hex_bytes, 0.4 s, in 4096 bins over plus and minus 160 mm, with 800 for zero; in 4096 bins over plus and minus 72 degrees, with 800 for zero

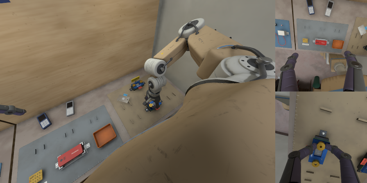R 90 558 285, 0 100 0, -72 0 70, 19, tips 0 -19 145, 0 17 145. L -376 232 49, 0 100 0, 74 0 67, 126, tips 0 75 146, 0 -74 147. Base. Head -42 54. Camera 605, 0 82 58, 100 0 0

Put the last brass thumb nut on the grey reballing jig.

8077FA7F7803801337C978007A1813800878818800800800800800800000800800800800800800800800800800800
